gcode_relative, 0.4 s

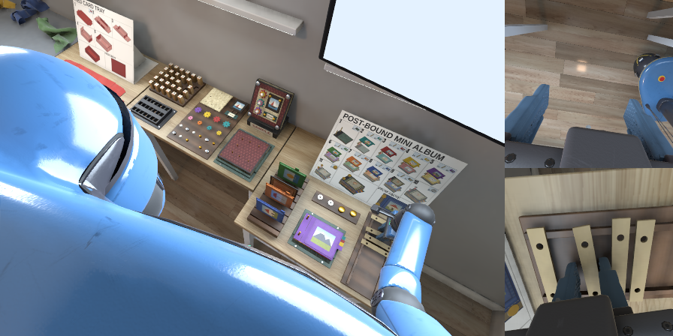R 521 -255 27, 0 1 -100, -99 -13 0, 26. L 258 698 200, 0 0 -100, 0 -100 0, 94. Base. Camera 84 35 938, 40 25 -88, 54 -84 0

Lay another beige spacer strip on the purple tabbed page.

T1 G91 G1 X0.0 Y0.0 Z0.0 A0.0 B0.0 C0.0 S0.0
